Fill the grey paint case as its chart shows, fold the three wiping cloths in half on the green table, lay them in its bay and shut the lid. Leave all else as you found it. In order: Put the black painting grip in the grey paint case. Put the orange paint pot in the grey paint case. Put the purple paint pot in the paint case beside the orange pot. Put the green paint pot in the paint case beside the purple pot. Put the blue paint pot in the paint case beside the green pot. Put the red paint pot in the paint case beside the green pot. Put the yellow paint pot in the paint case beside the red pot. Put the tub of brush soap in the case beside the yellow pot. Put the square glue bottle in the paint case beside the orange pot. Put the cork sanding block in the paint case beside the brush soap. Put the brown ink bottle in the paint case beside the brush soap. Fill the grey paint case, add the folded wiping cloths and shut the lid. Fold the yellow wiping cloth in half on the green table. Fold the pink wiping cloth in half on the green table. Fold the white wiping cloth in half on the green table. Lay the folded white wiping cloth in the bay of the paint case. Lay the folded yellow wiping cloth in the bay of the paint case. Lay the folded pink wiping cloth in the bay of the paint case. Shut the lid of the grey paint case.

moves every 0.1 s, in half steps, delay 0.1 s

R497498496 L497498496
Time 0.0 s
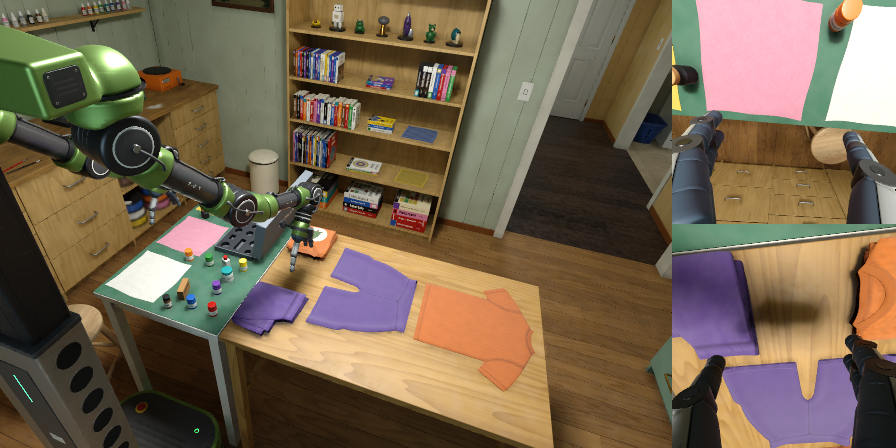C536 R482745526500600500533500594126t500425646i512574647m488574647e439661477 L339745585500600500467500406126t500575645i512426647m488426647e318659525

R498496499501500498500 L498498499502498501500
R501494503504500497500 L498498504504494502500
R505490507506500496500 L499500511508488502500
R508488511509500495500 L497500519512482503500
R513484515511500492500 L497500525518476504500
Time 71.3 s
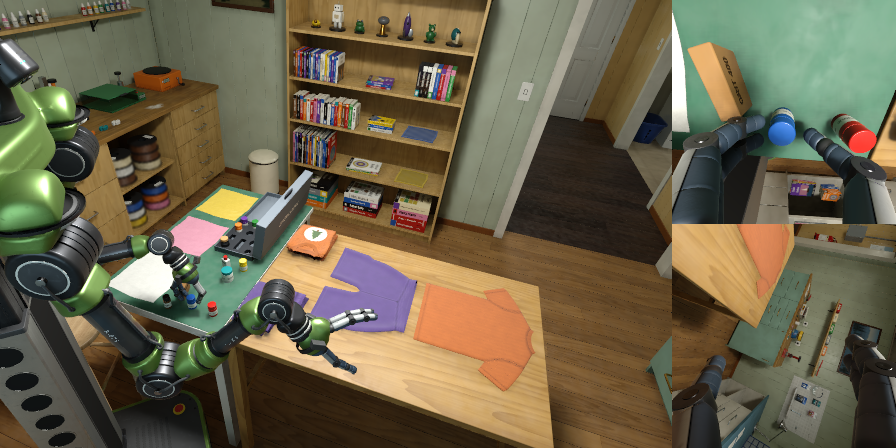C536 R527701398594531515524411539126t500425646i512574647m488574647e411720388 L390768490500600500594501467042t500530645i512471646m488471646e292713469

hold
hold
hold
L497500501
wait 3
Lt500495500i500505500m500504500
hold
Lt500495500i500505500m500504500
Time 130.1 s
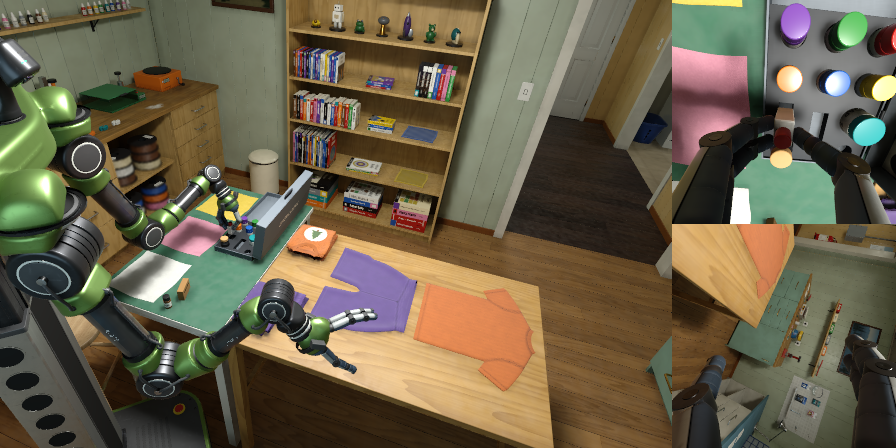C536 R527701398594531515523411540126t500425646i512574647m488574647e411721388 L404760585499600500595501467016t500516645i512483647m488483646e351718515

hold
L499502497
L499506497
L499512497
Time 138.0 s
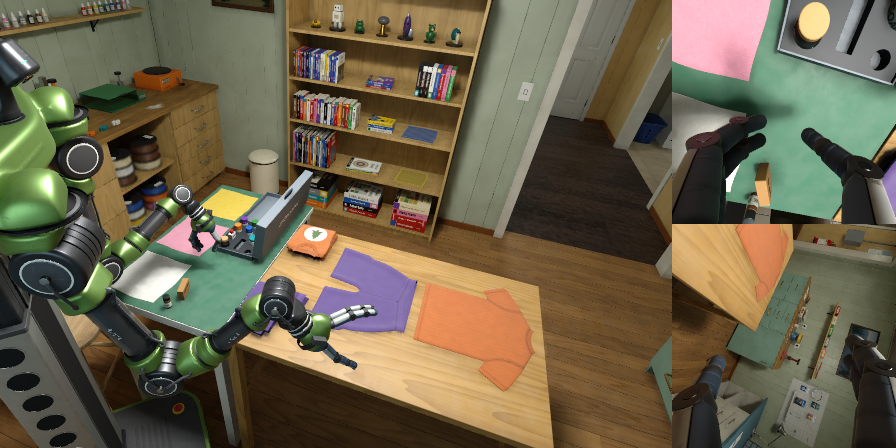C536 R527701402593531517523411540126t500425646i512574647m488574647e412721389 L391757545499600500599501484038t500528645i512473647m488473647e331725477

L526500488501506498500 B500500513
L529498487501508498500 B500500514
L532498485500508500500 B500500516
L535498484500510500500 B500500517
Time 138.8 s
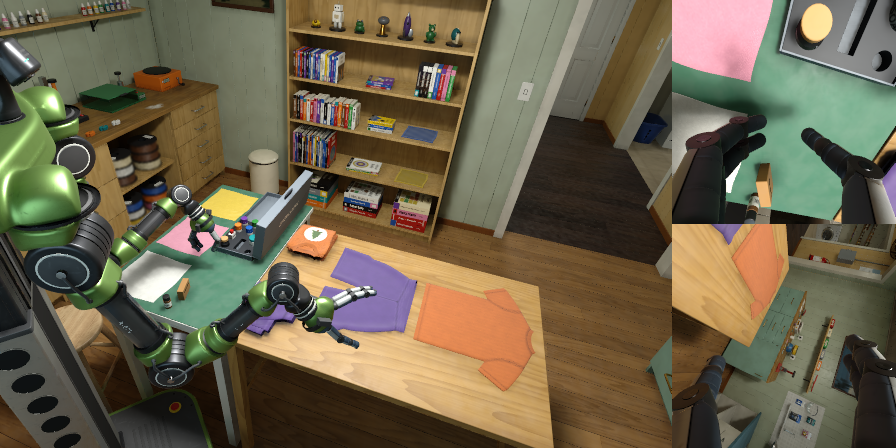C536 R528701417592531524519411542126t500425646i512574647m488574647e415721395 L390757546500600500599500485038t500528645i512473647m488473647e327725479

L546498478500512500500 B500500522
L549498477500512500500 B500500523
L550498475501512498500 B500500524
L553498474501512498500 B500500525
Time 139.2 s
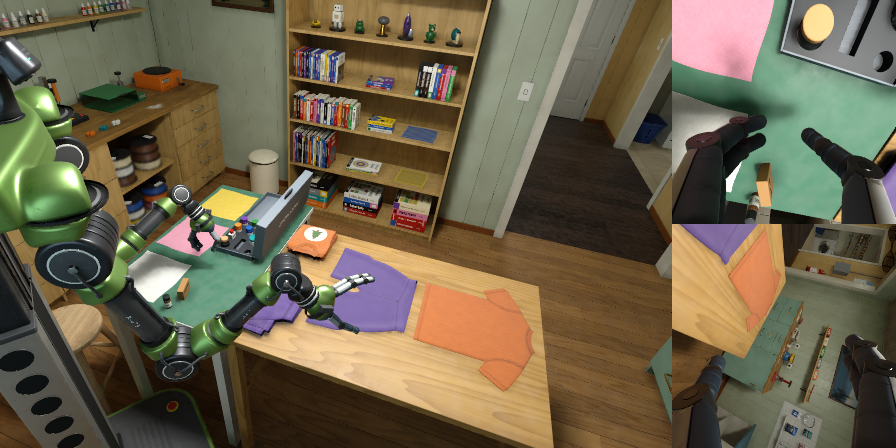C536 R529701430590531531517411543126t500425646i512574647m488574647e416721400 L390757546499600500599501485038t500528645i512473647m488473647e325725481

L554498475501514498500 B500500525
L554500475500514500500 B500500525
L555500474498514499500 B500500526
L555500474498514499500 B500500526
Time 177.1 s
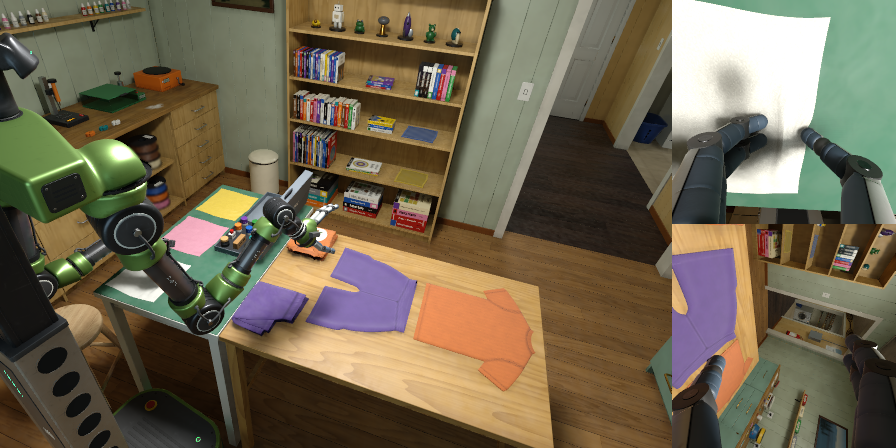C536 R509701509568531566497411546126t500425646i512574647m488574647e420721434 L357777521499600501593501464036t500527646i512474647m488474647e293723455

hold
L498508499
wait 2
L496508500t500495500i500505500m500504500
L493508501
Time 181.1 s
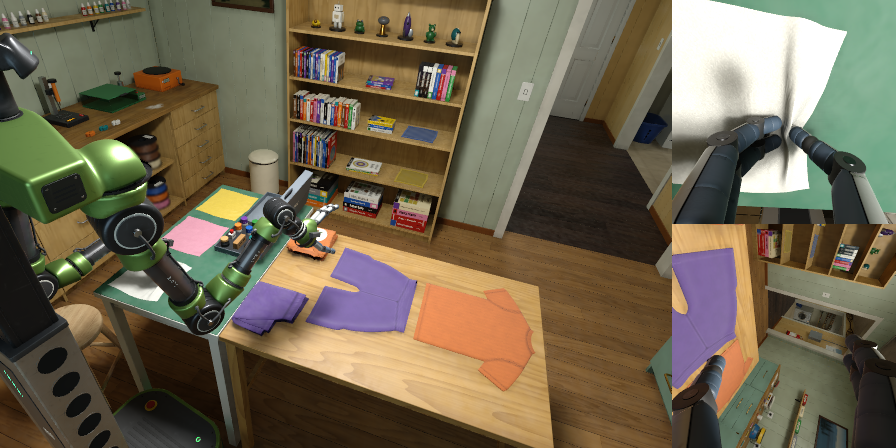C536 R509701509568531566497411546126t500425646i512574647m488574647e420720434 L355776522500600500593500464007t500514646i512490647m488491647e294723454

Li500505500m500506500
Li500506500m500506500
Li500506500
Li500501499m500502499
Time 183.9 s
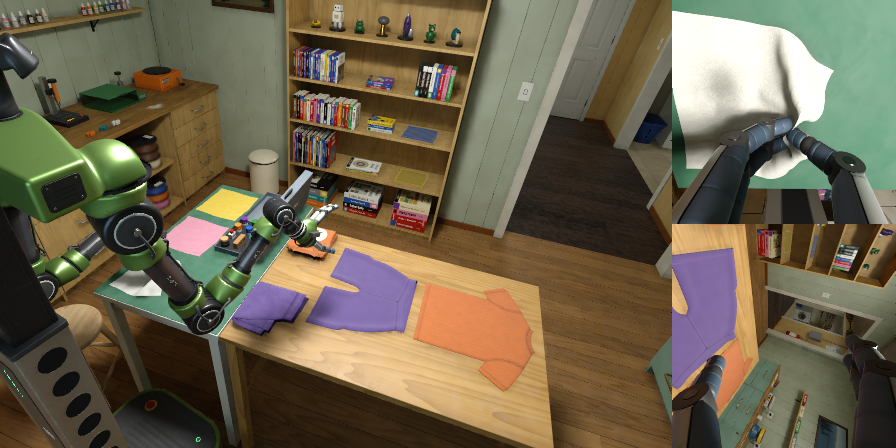C536 R509701509568531566497411546126t500425646i512574647m488574647e420721434 L350767523504600500593496464000t500511644i512500645m488499646e295723452

L460482514498502486500
L458486513498500486500
L457492515498500486500
L457498515498500486500
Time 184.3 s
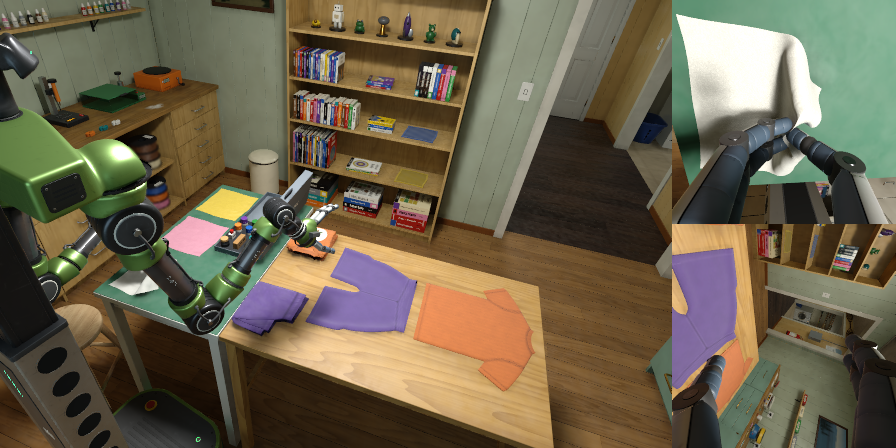C536 R509701509568531566497411546126t500425646i512574647m488574647e420721434 L345764526512599499592489463000t500511644i512500645m488499646e297723451

L457504515496500485500
L459508516498500486500
L459512516498500486500
L462516515498502486500
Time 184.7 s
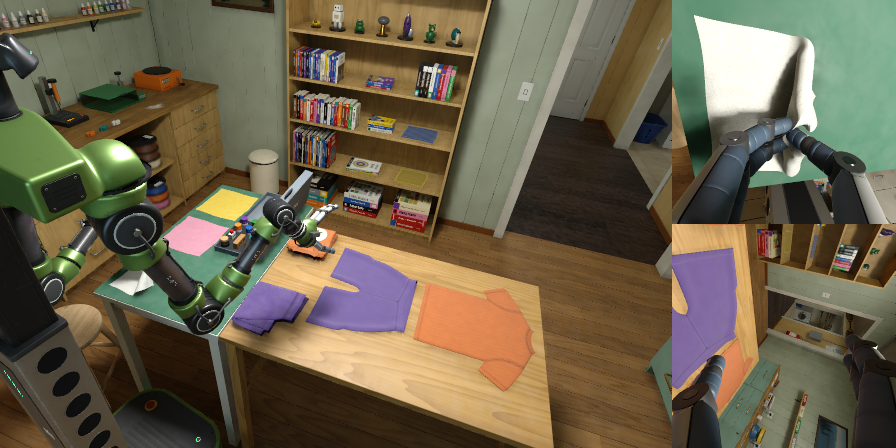C536 R509701509568531566497411546126t500425646i512574647m488574647e420721434 L339764528520598497591481464000t500511644i512500645m488499646e301723451

L464518514499502488500
L468520511499502488500
L471520508500500491500
L477520506500500491500
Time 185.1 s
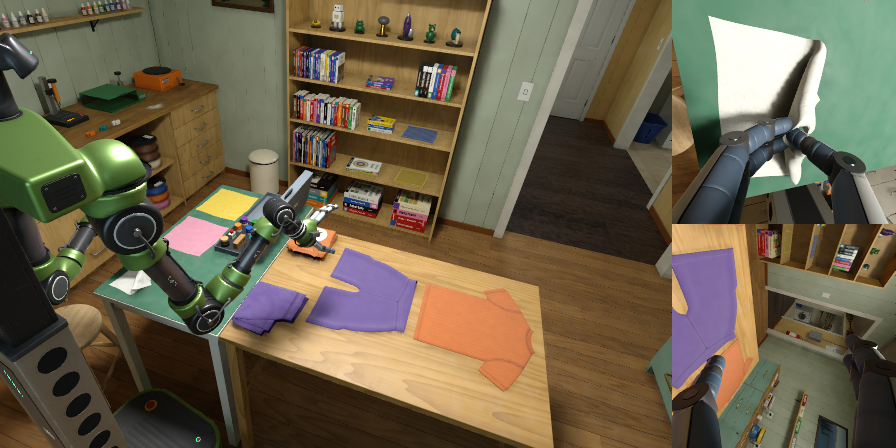C536 R509701509568531566497411546126t500425646i512574647m488574647e420721434 L333767530526596496589474463000t500511644i512500645m488499646e303723453

L479518506499500493500
L484516506
L489512504
L495506502501500498500
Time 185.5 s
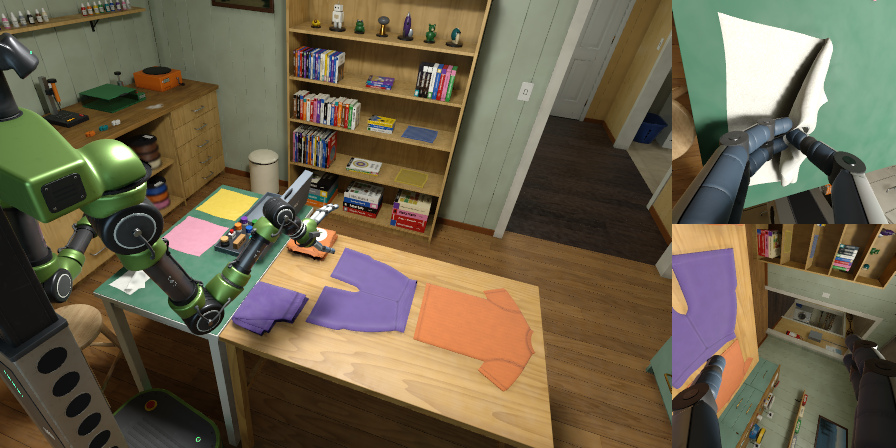C536 R509701509568531566497411546126t500425646i512574647m488574647e420721434 L330770531530595496588470463000t500511644i512500645m488499646e304724454

hold
hold
hold
L502494496
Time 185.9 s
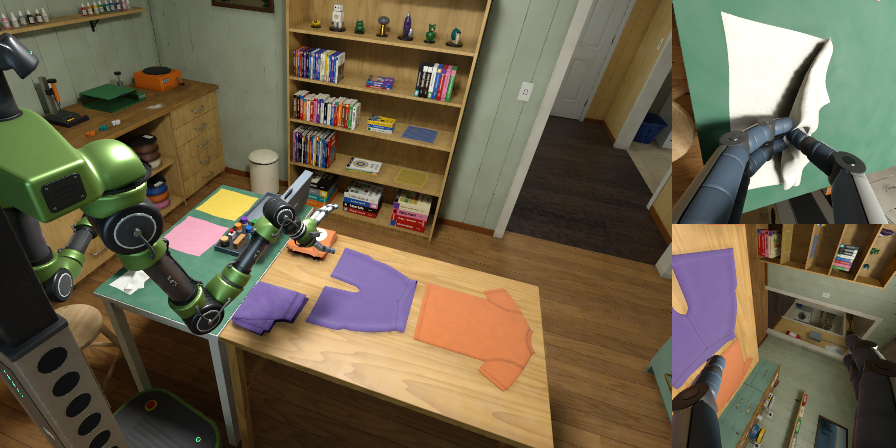C536 R509701509568531566497411546126t500425646i512574647m488574647e420721434 L330771532531595496588470463000t500511644i512500645m488499646e305724454

L506488496501500503500
L512482493500500504500
L515478492499500506500
L519476489500500509500
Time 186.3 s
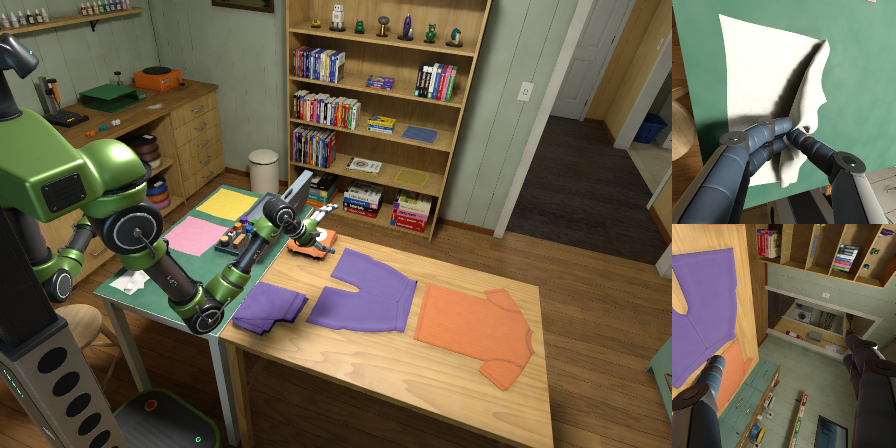C536 R509701509568531566497411546126t500425646i512574647m488574647e420721434 L330770531530595496588470463000t500511644i512500645m488499646e304724454

L521474488500500509500
L527474486501500512500
L529476485501498512500
L534478485503498512500
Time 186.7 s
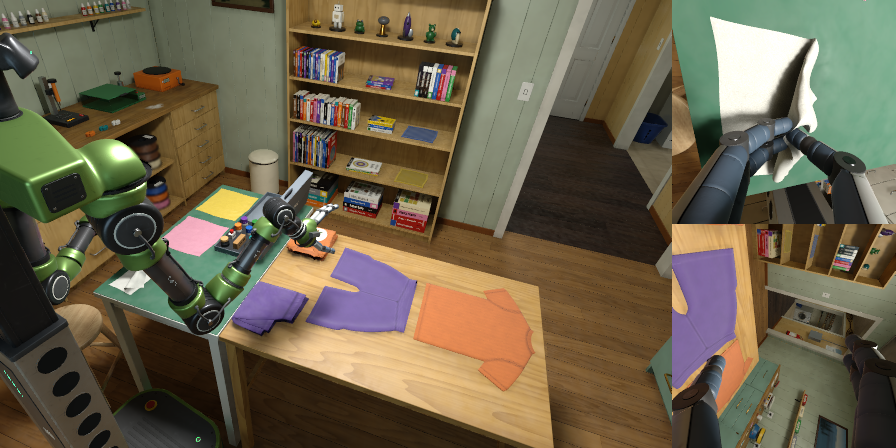C536 R509701509568531566497411546126t500425646i512574647m488574647e420721434 L334766530525597496590476463000t500511644i512500645m488499646e303723452

L535480484504498515500
L537484484504500515500
L539488484503500517500
L540494482505500518500
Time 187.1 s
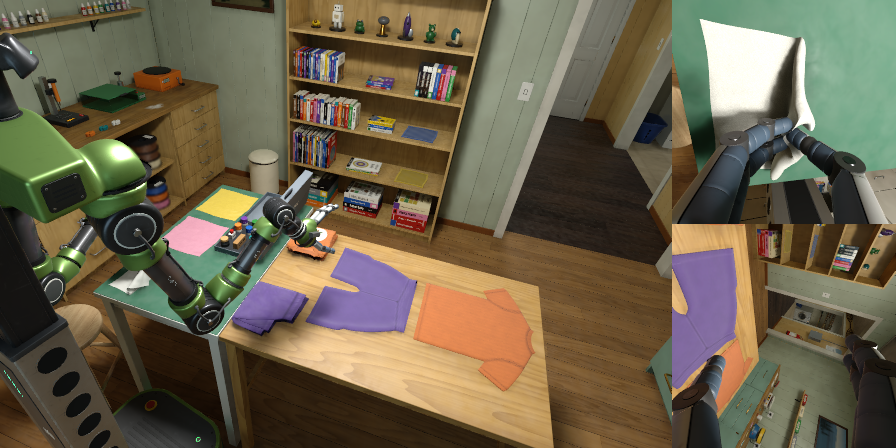C536 R509701509568531566497411546126t500425646i512574647m488574647e420721434 L340763528517599498592484463000t500511644i512500645m488499646e300723451

L540500482505500518500
L539504484505500518500
L537510483505500518500
L536514486505498518500
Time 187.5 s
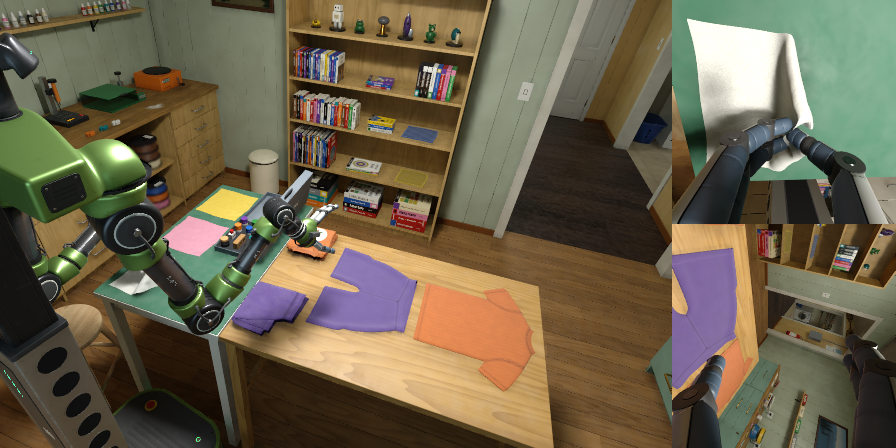C536 R509701509568531566497411546126t500425646i512574647m488574647e420721434 L345763525508600500593492463000t500511644i512500645m488499646e297723451

L532518485505500518500
L529520487504500515500
L523522489503500512500
L520520492501500512500
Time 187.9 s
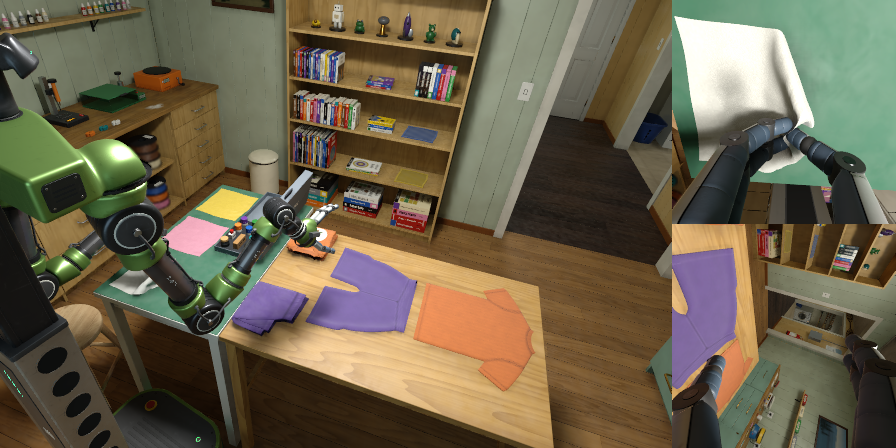C536 R509701509568531566497411546126t500425646i512574647m488574647e420721434 L350766523497600502593503463000t500511644i512500645m488499646e294723453

L515518492502500510500
L510512494501500507500
hold
hold
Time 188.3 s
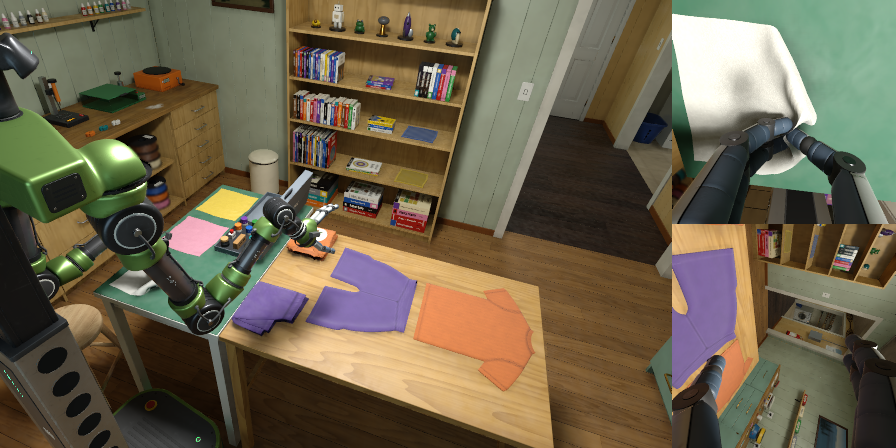C536 R509701509568531566497411546126t500425646i512574647m488574647e420721434 L353768522492600503593509464000t500511644i512500645m488499646e294723455

hold
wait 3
L498504499499500497500
L500510500
L501516498498500495500
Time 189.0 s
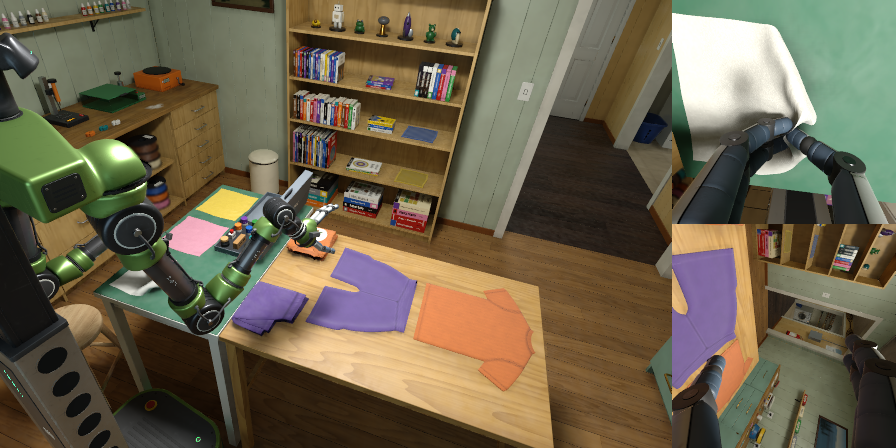C536 R509701509568531566497411546126t500425646i512574647m488574647e420721434 L353769522492600503593509464000t500511644i512500645m488499646e294723456

L501520498497500492500
L501522498498500490500
L501522498498500490500
L501520498497500492500
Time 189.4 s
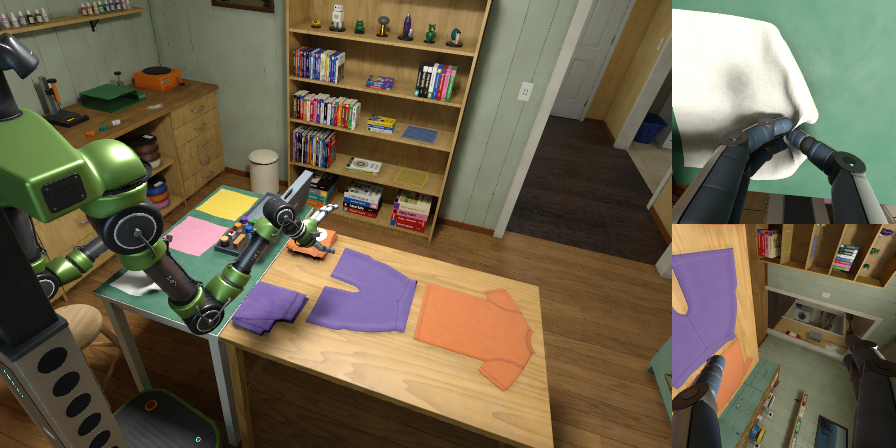C536 R509701509568531566497411546126t500425646i512574647m488574647e420721434 L353772522495600502593505464000t500511644i512500645m488499646e294723455

L501516498497500492500
L501510498
hold
hold
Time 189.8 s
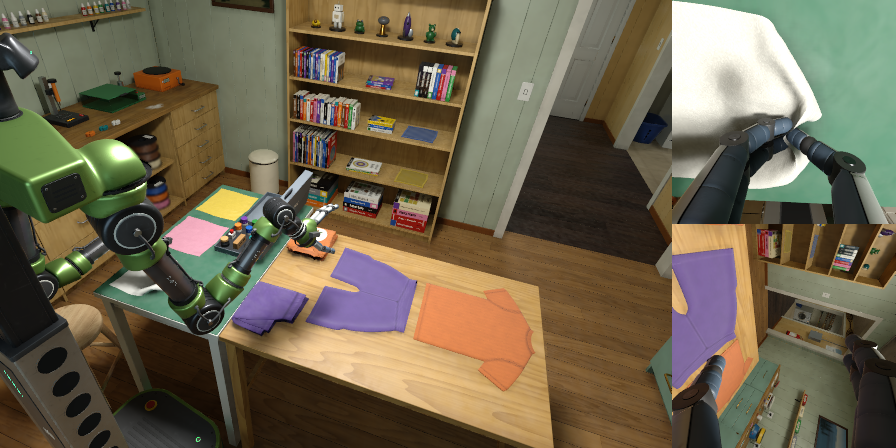C536 R509701509568531566497411546126t500425646i512574647m488574647e420721434 L354774522500600500593500464000t500511644i512500645m488499646e294723454

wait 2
Lt500485493i500509495m500511494
Lt500497497i500495499m500497498
Lt500511501i500480502m500481501
Lt500516502i500476502m500478501
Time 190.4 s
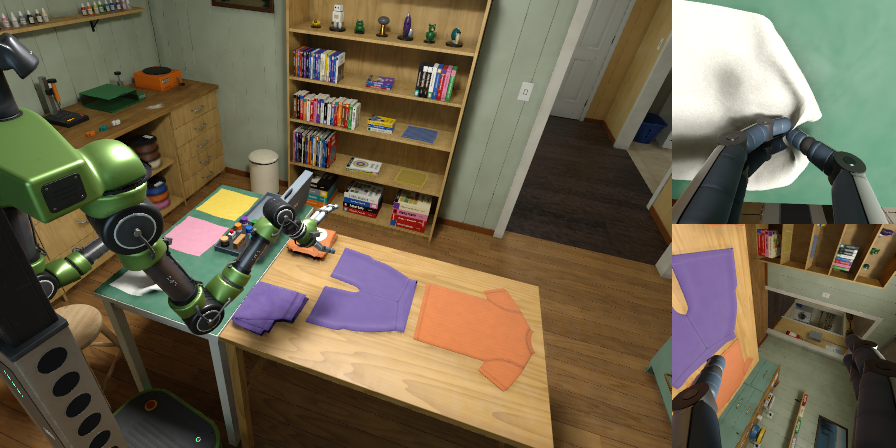C536 R509701509568531566497411546126t500425646i512574647m488574647e420721434 L354775522500600500593500464000t500510643i512497644m488497645e294723454

Lt500516503i500479502m500479502
Lt500508501i500489500
hold
Li500499500m500498500
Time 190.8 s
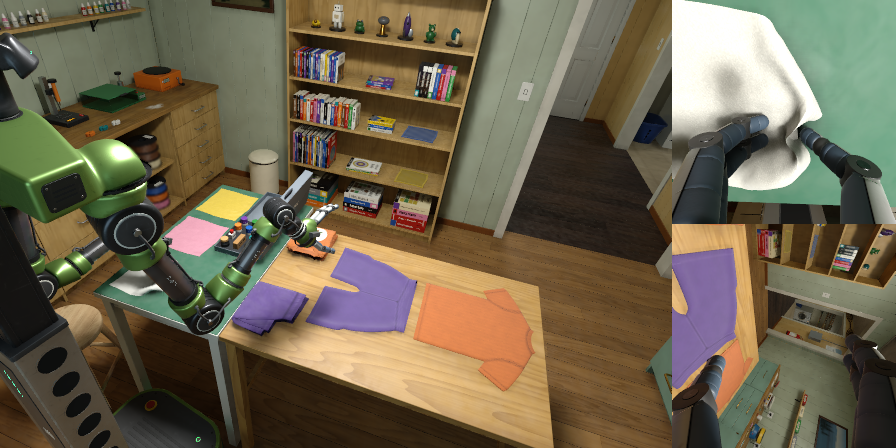C536 R509701509568531566497411546126t500425646i512574647m488574647e420721434 L354775522500600500593500464035t500527646i512475646m488475647e294723454

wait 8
R495498502 L498490499
R490498506500498500500 L498478499
R485498513500496500500 L500466500
R480498517500494500500 L500456500
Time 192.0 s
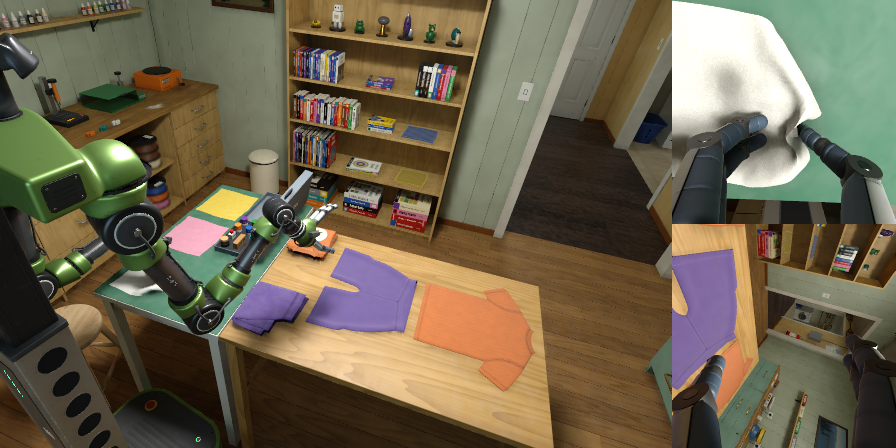C536 R508701510568532566497411546126t500425646i512574647m488574647e420721434 L354773522500600500593500464036t500527646i512474647m488474647e294723454

R476498522500492500500 L500446504504500497500
R471498528500492500500 L501438512509500495500
R467498531500490500500 L503432521517502493500
R465496532500490500500 L505428531522502491500
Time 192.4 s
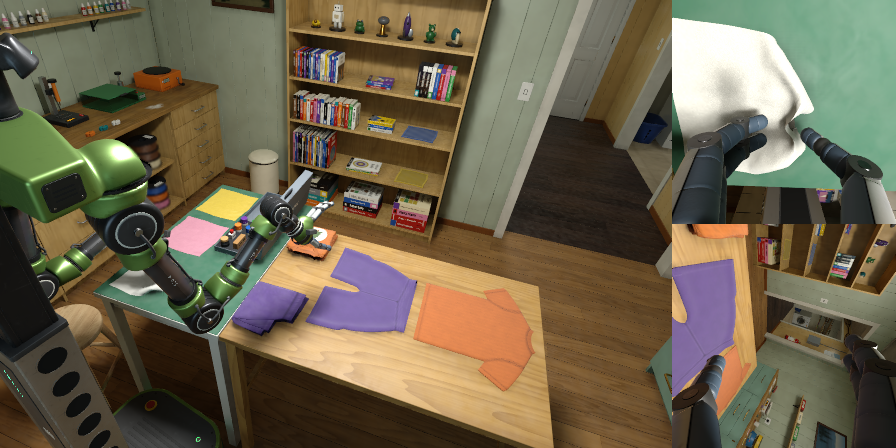C536 R505701513566532568495411546126t500425646i512574647m488574647e419721435 L354766523501600502593500464036t500527646i512474647m488474647e294723454

R465496532500490500500 L505424540529502487500
R463496531500490500500 L506420547534502485500
R463498531500490500500 L508418553537502483500
R463498531501490498500 L509418555540504482500
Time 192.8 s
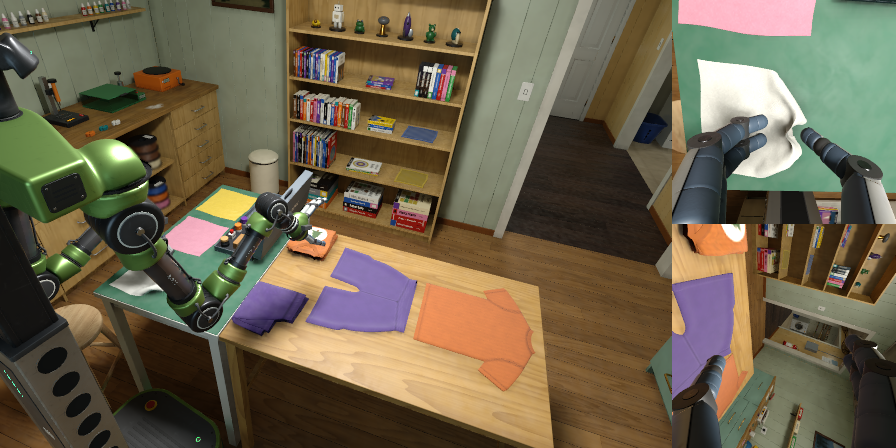C536 R499701519562532572493411546126t500425646i512574647m488574647e418720436 L355754530508598517593499462036t500527646i512474647m488474647e294723454

R461498530501490498500 L509418555540504482500
R462498528500490500500 L508418557540504482500
R462498528500490500500 L509418555540502482500
R462498528502490501500 L509418555540502482500
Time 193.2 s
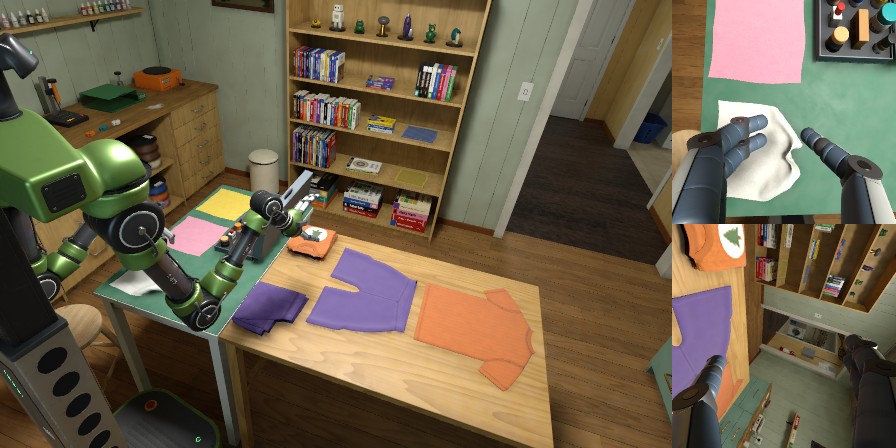C536 R494700523559531575490411545126t500425646i512574647m488574647e417721437 L357743538517592534592498460036t500527646i512474647m488474647e295723454

R461496530502490501500 L509418555542502483500
R460496527500490500500 L509420555542504483500
R460498527500490500500 L506420556542504483500
R458498526500490500500 L506420556540504482500
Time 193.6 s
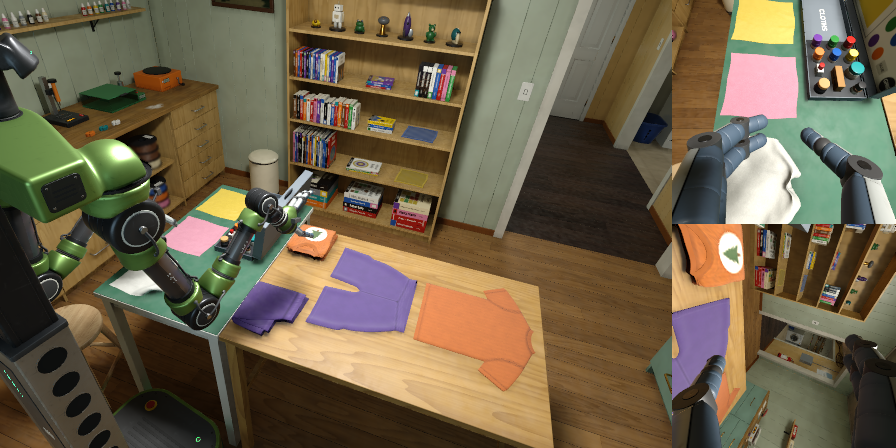C536 R488700528554531578488411544126t500425646i512574647m488574647e416721438 L359729548526579555591498458036t500527646i512474647m488474647e296723454

R459498525500490500500 L508420557540502482500
R459498525500490500500 L508420557540502482500
R459498525500490500500 L510420556540502482500
R459498525500490500500 L509420555540504482500
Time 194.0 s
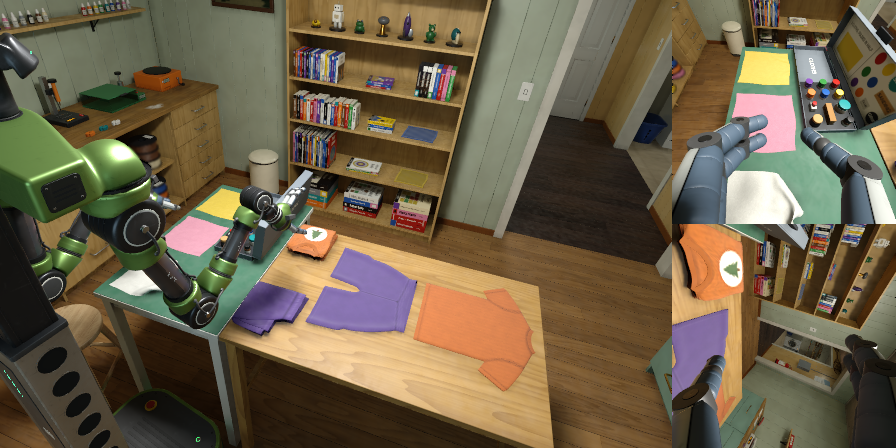C536 R483700532551531580486411544126t500425646i512574647m488574647e415721438 L360718556533566568590499457036t500527646i512474647m488474647e298724456

R463498522500490500500 L509424555540504482500
R467498517 L508428553537502483500
R473498514500494500500 L507436546534502485500
R480498510 L504446538529502487500
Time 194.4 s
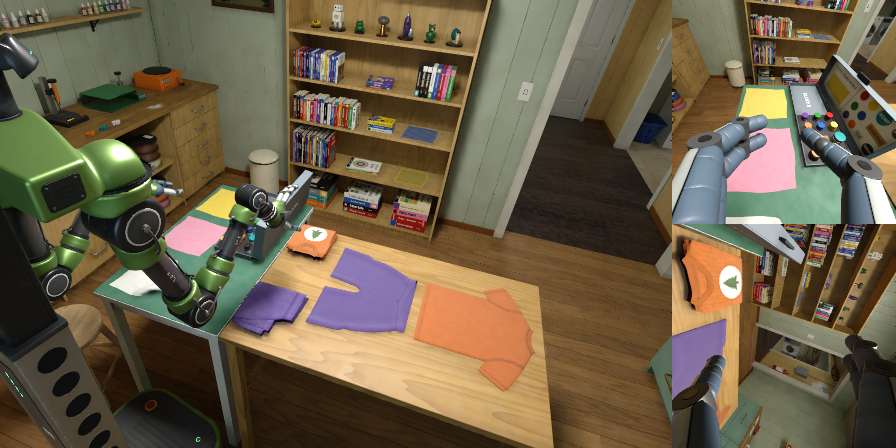C536 R476700536546532583484411543126t500425646i512574647m488574647e413721439 L362704566541545580589499455036t500527646i512474647m488474647e300724460

R487498505500496500500 L504462524
hold
L500490504
L498496499503500499500
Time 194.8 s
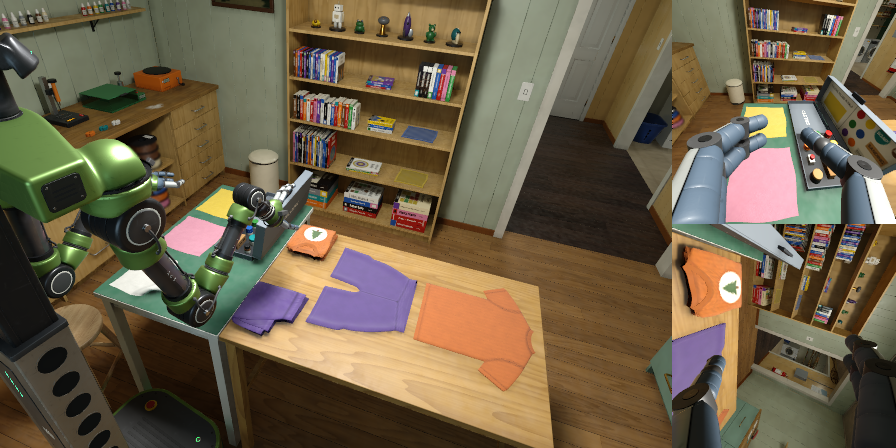C536 R474700537545532584483411543126t500425646i512574647m488574647e413721440 L363698571543535583589500454036t500527646i512474647m488474647e301725462

hold
R498498499
hold
hold
hold
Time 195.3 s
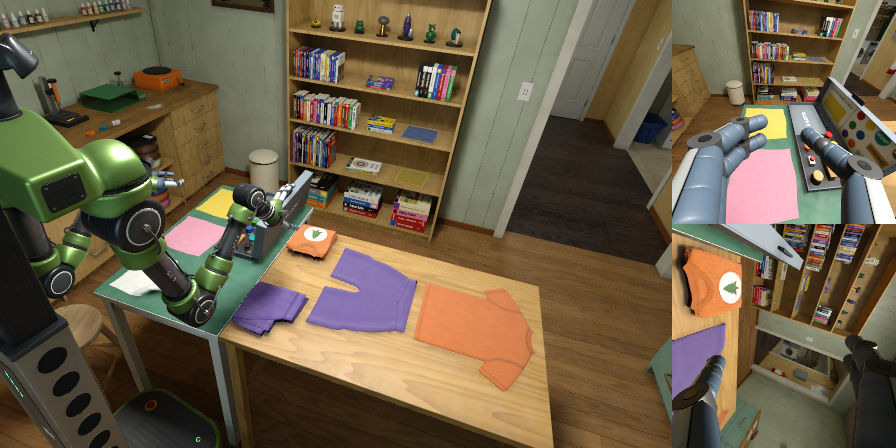C536 R474700537545532584483411543126t500425646i512574647m488574647e413721440 L363698571543534583589500454036t500527646i512474647m488474647e301725462

B498498500
B493491500
B486480500
B478469500
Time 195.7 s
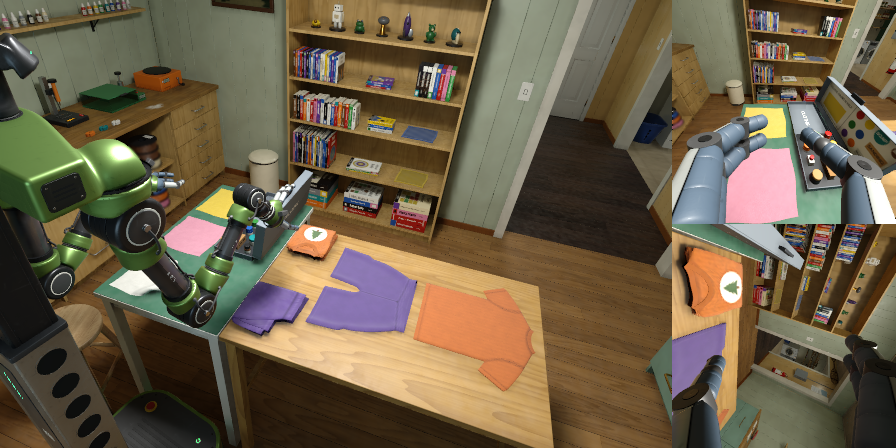C536 R474700536545532584483412543126t500425646i512574647m488574647e413721438 L363699569543534583589500454036t500527646i512474647m488474647e301725461

B471460500
B465453500
B462447500
B461445500
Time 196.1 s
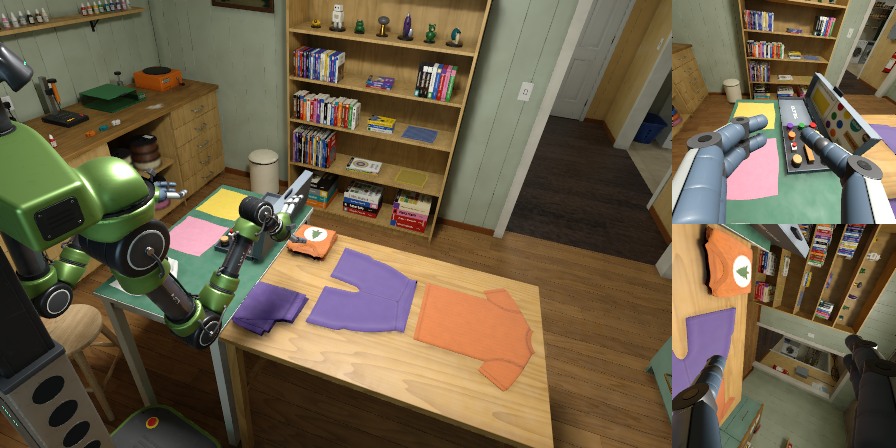C536 R484700516545532584483411543126t500425646i512574647m488574647e421721421 L372698549543534583589500454036t500527646i512474647m488474647e309724443

B461446500
B462448500
B465452500
B470459500
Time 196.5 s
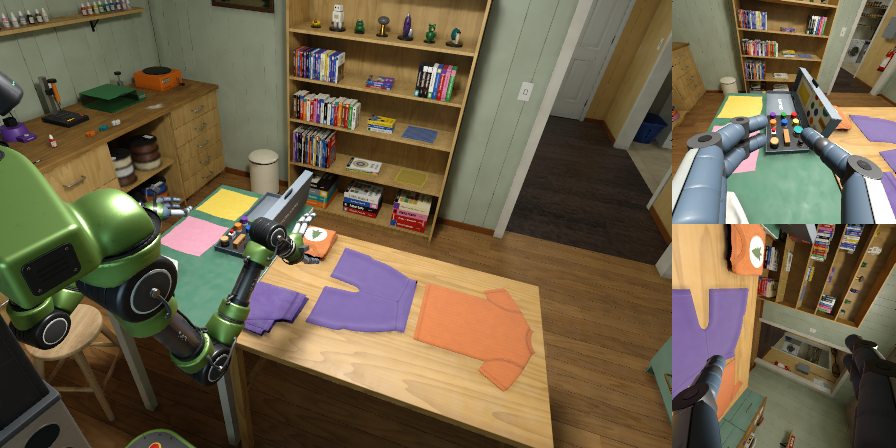C536 R495700491545532584483411543126t500425646i512574647m488574647e432721397 L384698524543534584589500454036t500527646i512474647m488474647e320725419

L497500501 B476468500
B483477500
B491487500
B498495500
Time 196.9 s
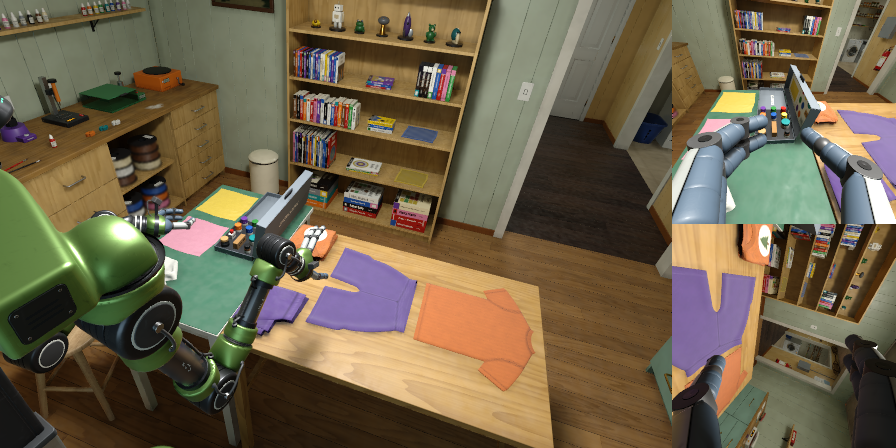C536 R502700476545531584483411542126t500425646i512574647m488574647e440721380 L390698510543534584589500454036t500527646i512474647m488474647e328725403

B501495500
B502490501
B502483501
B503476502
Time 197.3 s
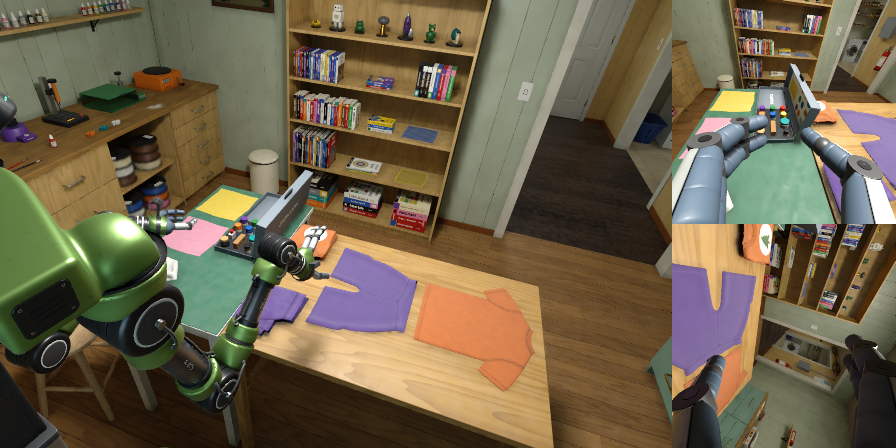C536 R502700478545532584482411543126t500425646i512574647m488574647e442721379 L391699511543534583589500454036t500527646i512474647m488474647e330725401

R507498490502500501500 B503470502
R505500494 B504465502
R501500498 B505460502
B506456503
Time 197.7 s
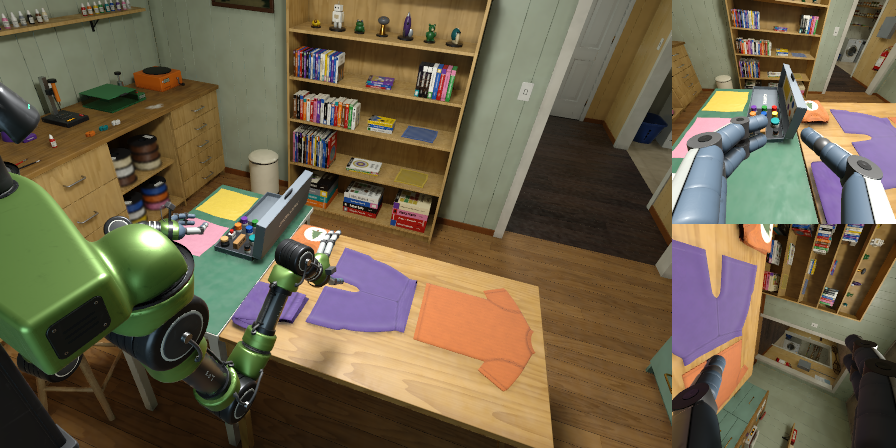C536 R515700472544531584483411542126t500425646i512574647m488574647e452721375 L403698504543534584589500455036t500527646i512474647m488474647e340725397

B506451503
B506447503
B507442503
B508439504
